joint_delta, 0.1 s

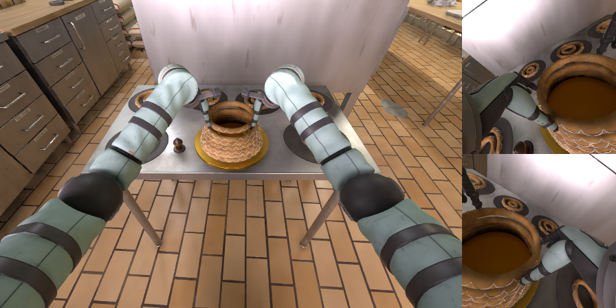R joints 78 17 -19 55 50 -84 65, 746 -71 126, 5 29 -96, 99 -13 1, 50, tips 10 -3 105, 11 82 106, 5 38 53. L joints 78 17 -19 55 50 -84 65, 746 72 126, 5 -29 -96, -99 -13 -1, 51, tips 10 3 105, 11 -82 106, 5 -38 53. Torso joints 163. Base. Head 0 33. Camera 205 2 517, 69 0 -72, 0 -100 0

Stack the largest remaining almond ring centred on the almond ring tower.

R501499500500501501500485t503507501i502494502m500500500 L500499500500501501499485t502494502i502507501m500500500
